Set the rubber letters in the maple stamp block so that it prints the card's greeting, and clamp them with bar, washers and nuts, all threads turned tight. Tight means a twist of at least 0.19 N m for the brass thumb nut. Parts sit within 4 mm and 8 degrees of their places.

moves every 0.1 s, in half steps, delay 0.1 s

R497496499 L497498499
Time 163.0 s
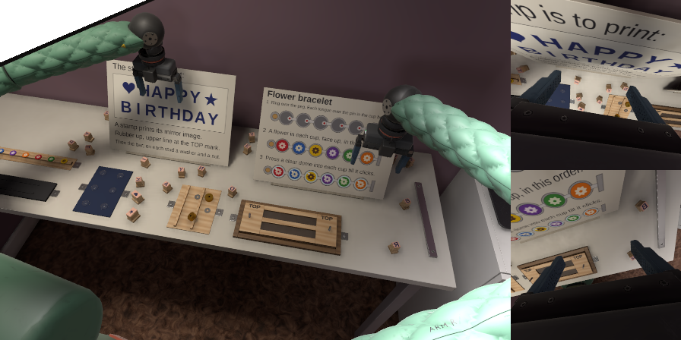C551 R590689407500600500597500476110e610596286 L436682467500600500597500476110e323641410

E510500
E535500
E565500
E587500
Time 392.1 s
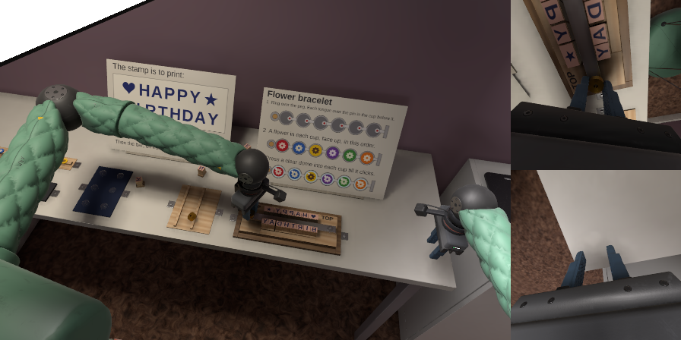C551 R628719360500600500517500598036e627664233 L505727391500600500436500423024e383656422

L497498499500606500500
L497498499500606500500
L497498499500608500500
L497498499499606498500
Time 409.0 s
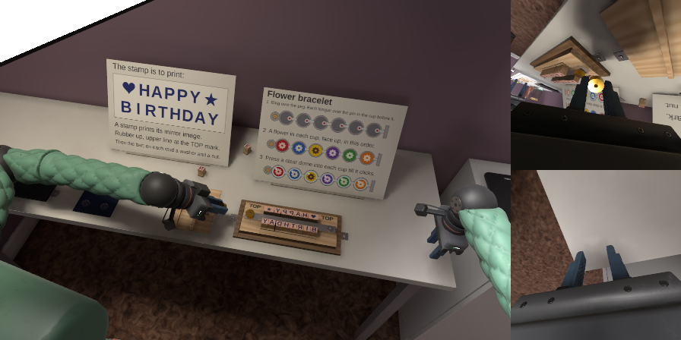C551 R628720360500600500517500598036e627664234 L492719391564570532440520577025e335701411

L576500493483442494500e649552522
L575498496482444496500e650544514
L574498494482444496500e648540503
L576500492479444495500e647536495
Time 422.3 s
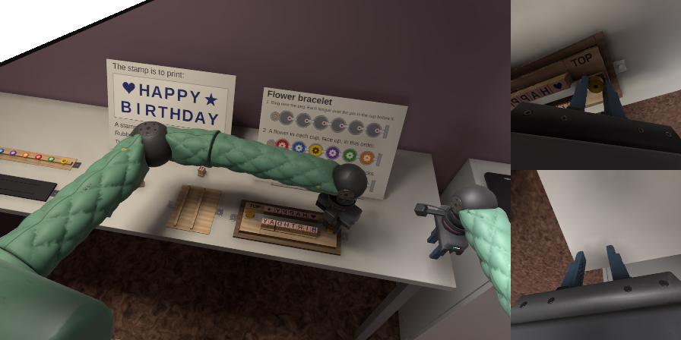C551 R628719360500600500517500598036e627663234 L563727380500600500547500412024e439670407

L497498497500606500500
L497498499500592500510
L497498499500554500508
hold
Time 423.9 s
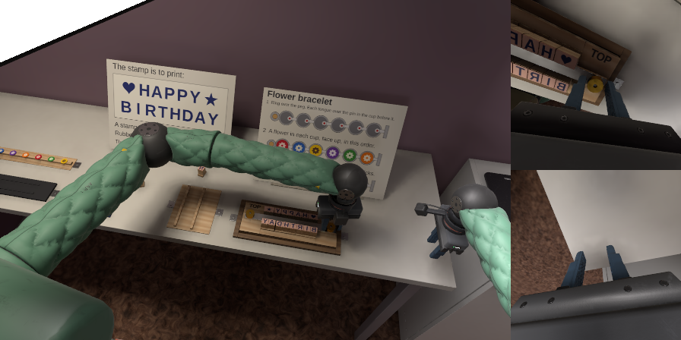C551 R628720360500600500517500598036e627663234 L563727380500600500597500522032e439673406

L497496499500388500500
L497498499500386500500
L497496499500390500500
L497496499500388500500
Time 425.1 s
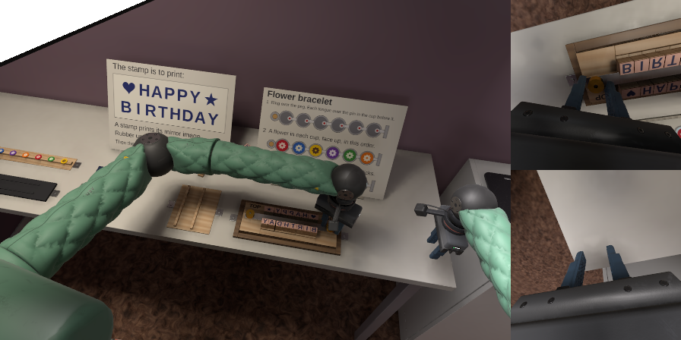C551 R628719360500600500517500598036e627664234 L563727380500600500408500539032e439681405

L497498499500388500500
L497498499500386500500
L497496499500390500500
L497496499500390500500
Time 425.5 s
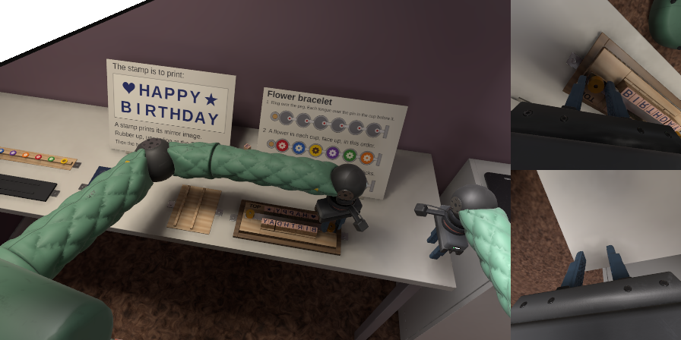C551 R628720360500600500517500598036e627663234 L563727380501600500410500457032e439685405

L497498499500396500467
L497498499498432501500
L499496498498474501500
L499496498500494500500
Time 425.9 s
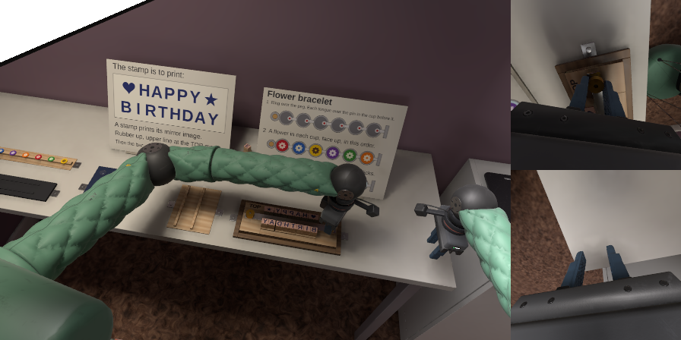C551 R628719360500600500517500598036e627663234 L563727380500600500443500418024e439688404

hold
hold
L497496499500548500500e509502495
L497496499500594500500
L497496499502610499500
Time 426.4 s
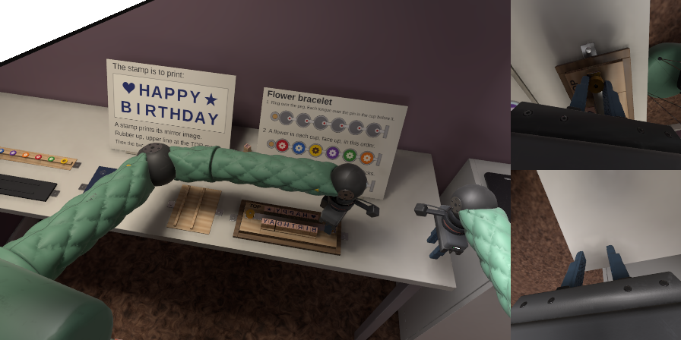C551 R628720360500600500517500598036e627664234 L563727380500600499419500441024e439687404

L497496499502612499500
L497496499500610500500
L497496499500612500500
L499496498500612500500
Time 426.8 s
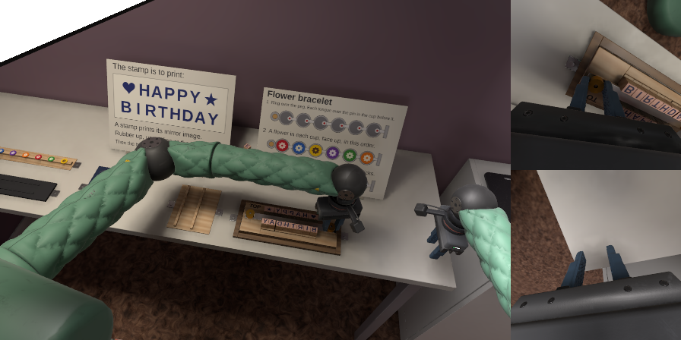C551 R628719360500600500517500598036e627664234 L563727380500600500402500521024e439681405

L499496498500612500500
L499496498499612498500e509496497
L497496499499614498500
L497496499499610498500
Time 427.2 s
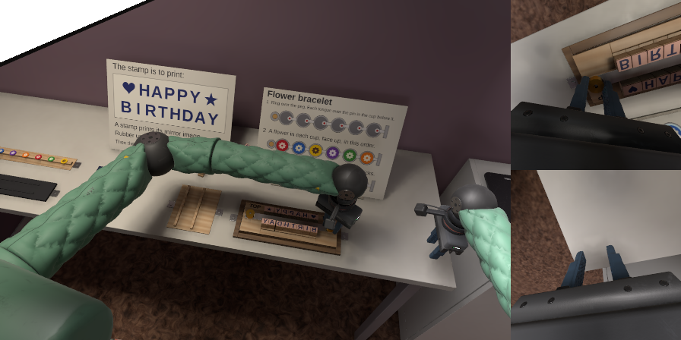C551 R628720360500600500517500598036e627665234 L563727380499600500442500581024e439678406

L499496496499610498500
L499496496502610499500
L499496496500610500500
L497496497500612500500
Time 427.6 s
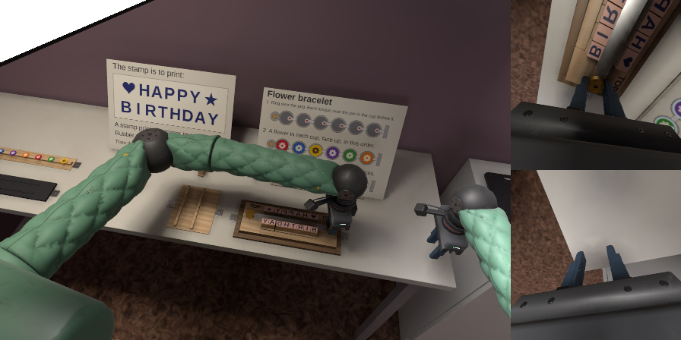C551 R628719360500600500517500598036e627665234 L563727380500600500521500598024e439675406

L497496497499612498500
L497496499499614498500
L497496499500610500500
L497496499500612500500
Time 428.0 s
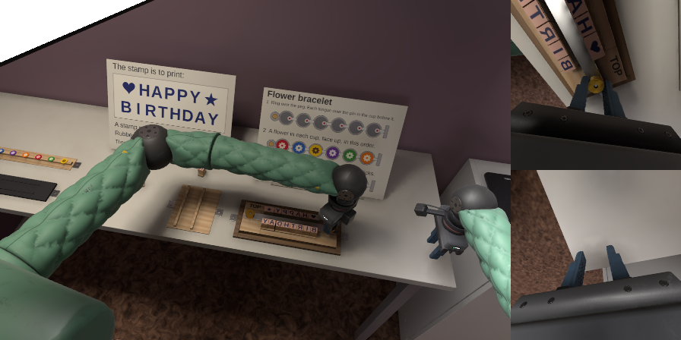C551 R628720360500600500517500598036e627665233 L563727380500600500587500550024e439672407

L497496499500612500500
L497496499500610500500e511506494
Re502492512 L497496499500612500500
L497496499500610500500
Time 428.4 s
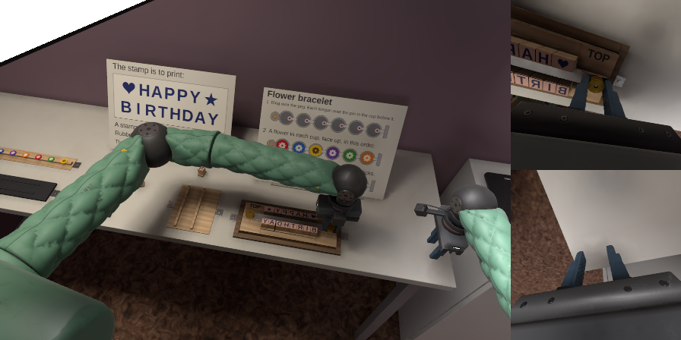C551 R628720360500600500517500598036e627664234 L563727380500600500591500459024e439671407

L497496499500610500500
L497496499500612500500
L497496499499610498500
L497496499499608498510e509510495
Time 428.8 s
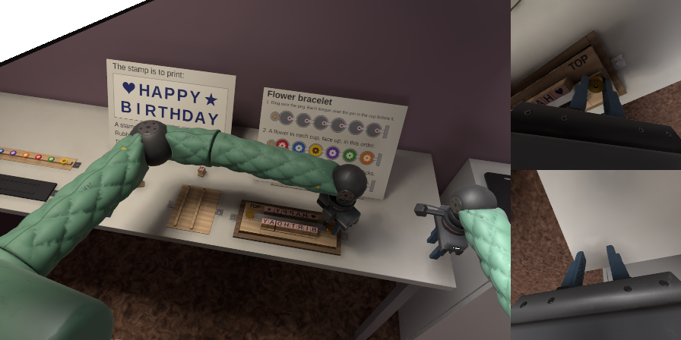C551 R628720360500600500517500598036e627664234 L563727380500600500540500408024e439669407

L497496499500578500509
L497496499500534500500
hold
hold
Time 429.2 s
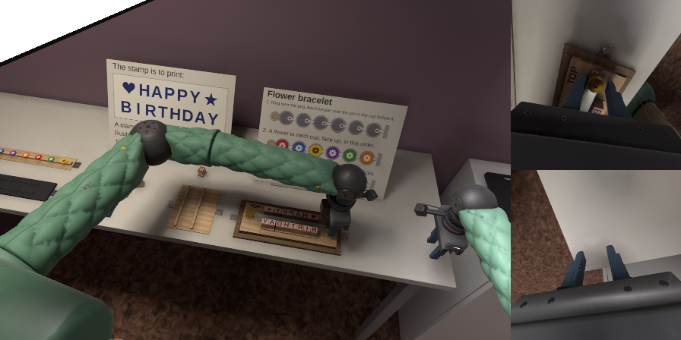C551 R628720360500600500517500598036e627663234 L563727380500600500496500400033e439670407

L499496498500466500500
L499496498500422500500
L497496499500394500500
L497496499500390500500
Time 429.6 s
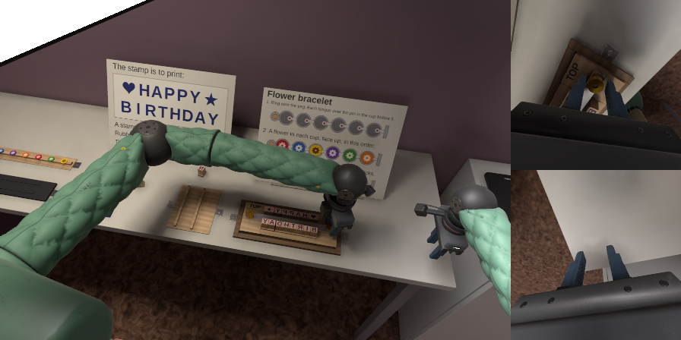C551 R628720360500600500517500598036e627663234 L563727380500600500543500410033e439670407

L497496499500388500500
L497498497500388500500
L497498497500390500500e514518493
L497496499500390500500
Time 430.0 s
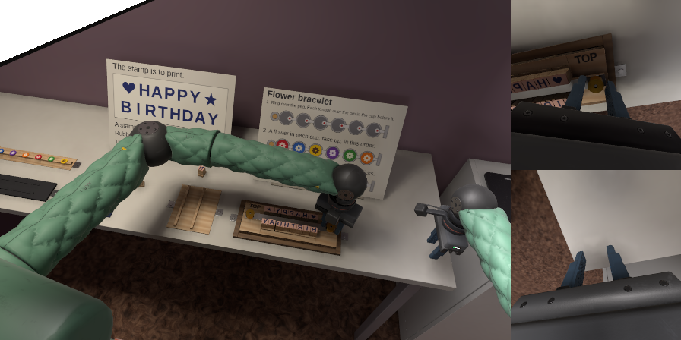C551 R628719360500600500517500598036e627664234 L563727380500600500593500462033e439671407

L497496499500390500500
L497494499500388500500
L499498498500390500500e512520491
L499498498500388500500
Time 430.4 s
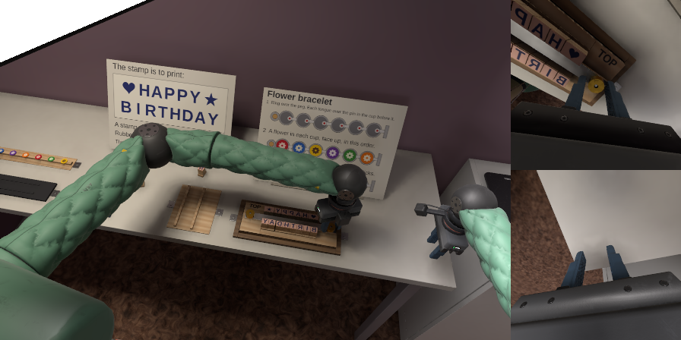C551 R628719360500600500517500598036e627664234 L563727380500600500586500552033e439673406

L497498499500388500500
L497496499500390500500
L497496499500388500500
L497496499500388500500e510524492
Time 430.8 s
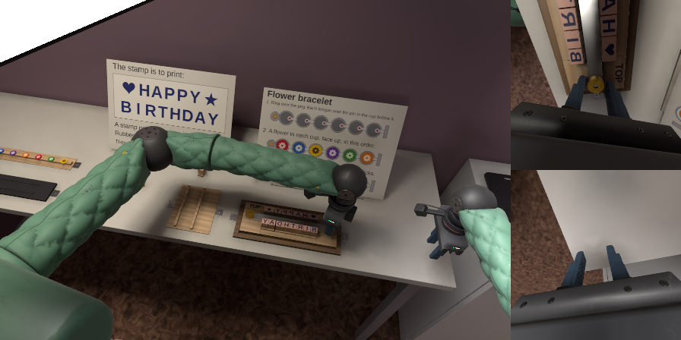C551 R628720360500600500517500598036e627663234 L563727380500600499519501598033e439675406

L497496499502388499500
L497496499502386499500
L497496497500390500500
L497498499500388500500
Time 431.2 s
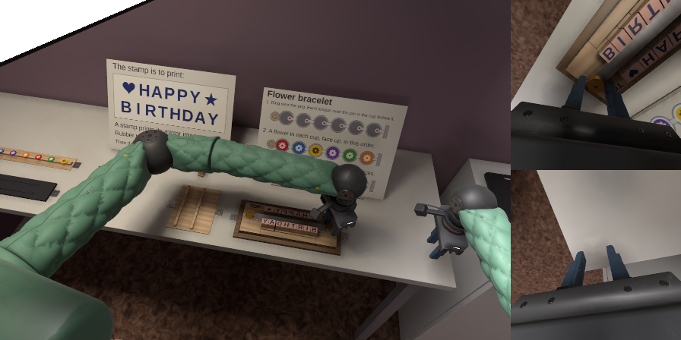C551 R628719360500600500517500598036e627664234 L563727380500600500448500586033e439678406

L497498499500388500500
L499496498500388500500
L499496498500388500500e513526489
L497496499500388500500
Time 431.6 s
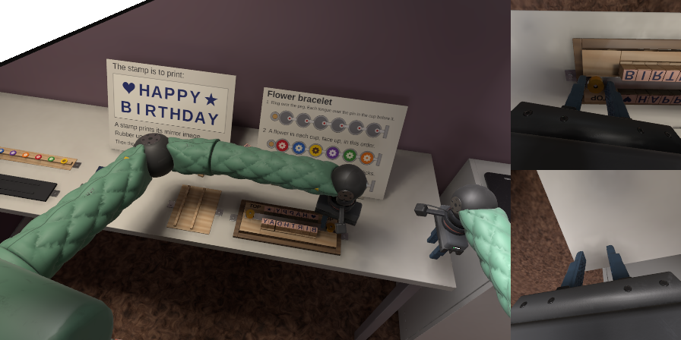C551 R628719360500600500517500598036e627664234 L563727380500600500402500518033e439682405

L497498499500390500500
L497496499500388500500
L497496497500390500500
L497498497500408500467
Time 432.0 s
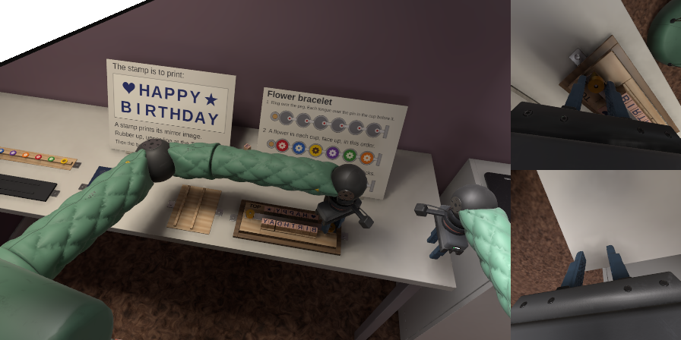C551 R628720360500600500517500598036e627664234 L563727380500600500421500439033e439686405

L499498498500454500500
hold
hold
hold
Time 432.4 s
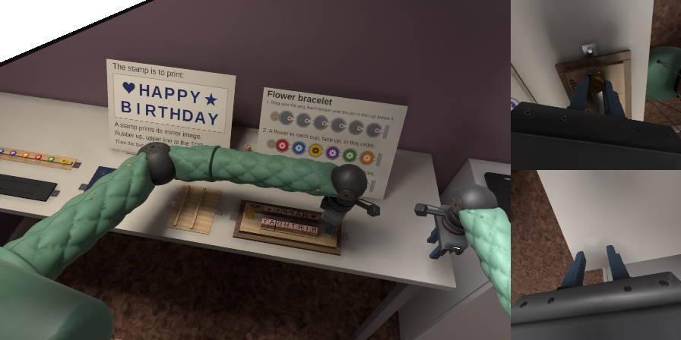C551 R628719360500600500517500598036e627664234 L563727380500600500443500417023e440687404

L497496499
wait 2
L497496499500546500500
L497496497500594500500e509492497
L497496497500612500500
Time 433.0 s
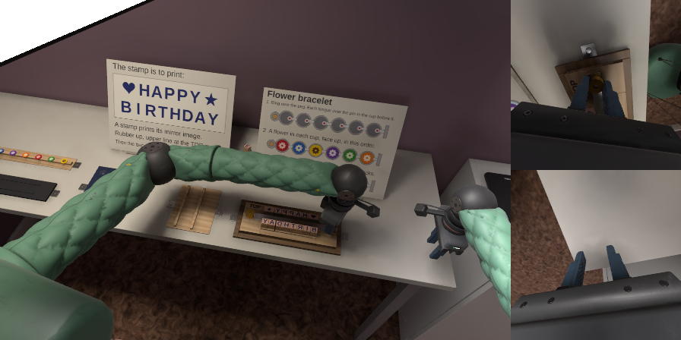C551 R628719360500600500517500598036e627664234 L563727380500600500426500433023e440685405

L497496499500612500500
L497496499500610500500
L497496499500612500500
L497496499500612500500
